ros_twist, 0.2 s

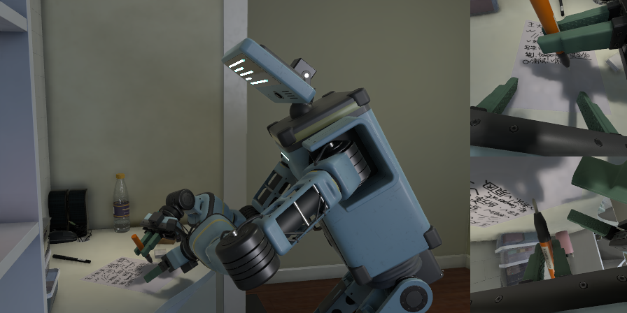R 577 70 90, 44 74 -51, -86 51 0, 14. L 522 84 38, 69 -37 -62, -48 -88 0, 96. Base. Camera 326 1211 506, -1 -99 -13, -100 1 0

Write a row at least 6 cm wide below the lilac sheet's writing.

right_twist: {linear: {x: 0.022, y: -0.003, z: -0.104}, angular: {x: 0.00, y: 0.00, z: -0.05}}
right_gripper: {position: 0.000}
left_twist: {linear: {x: 0.008, y: -0.003, z: -0.106}, angular: {x: 0.00, y: 0.01, z: 0.04}}
left_gripper: {position: 0.096}
cmd_vel: {linear: {x: 0.000, y: 0.000}, angular: {z: 0.00}}
